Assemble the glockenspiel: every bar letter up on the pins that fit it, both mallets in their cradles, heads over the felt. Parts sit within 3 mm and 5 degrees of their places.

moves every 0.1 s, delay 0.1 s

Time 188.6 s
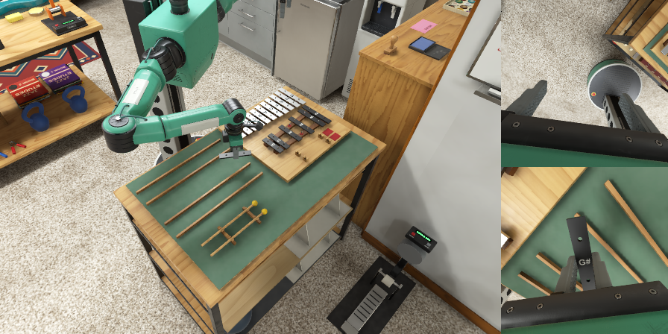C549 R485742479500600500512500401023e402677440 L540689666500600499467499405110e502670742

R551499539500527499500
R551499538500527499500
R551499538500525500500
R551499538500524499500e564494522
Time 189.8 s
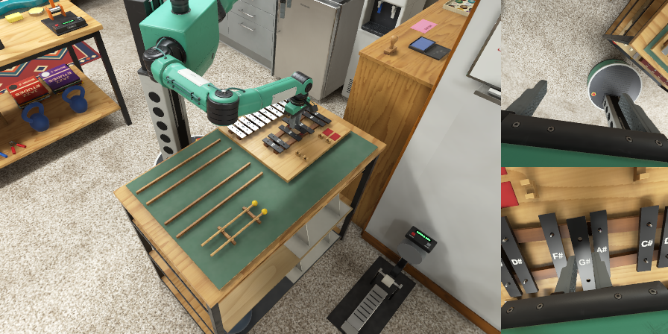C549 R545745522499600500430499428023e476674466 L540689667499600499467499405110e502670742

hold
hold
hold
hold
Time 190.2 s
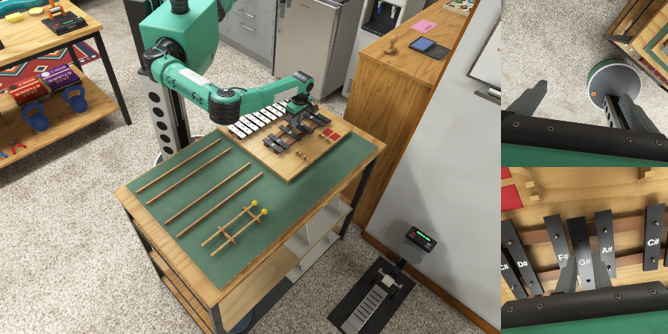C549 R547745524500600500428500431023e476674466 L540689666500600499467499405110e502670742

R499499498
hold
hold
hold
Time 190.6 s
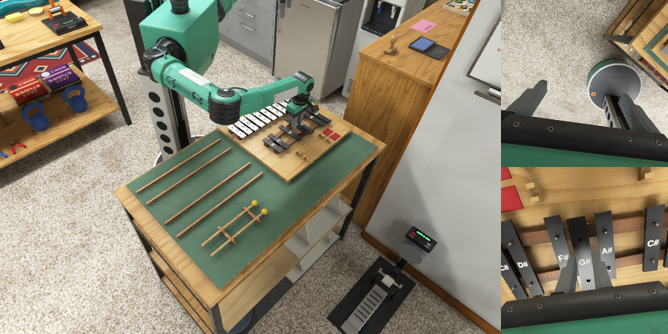C549 R547745523500600500428500431023e476674466 L540689666499600499467499405110e502670742

R499503499501499500500
R499506498
R498509498
R498510499
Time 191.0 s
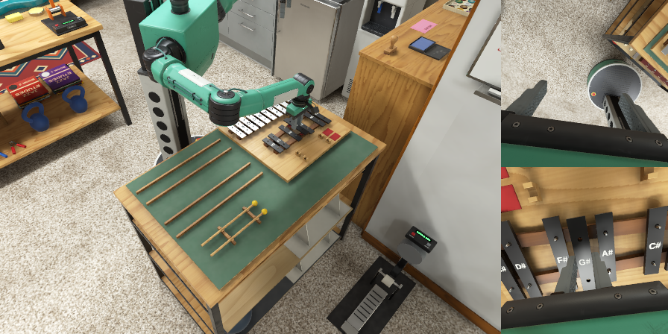C549 R547747523500600501429500430023e476675466 L540689666500600499467499405110e502670742

R499510500
R499508499
hold
hold
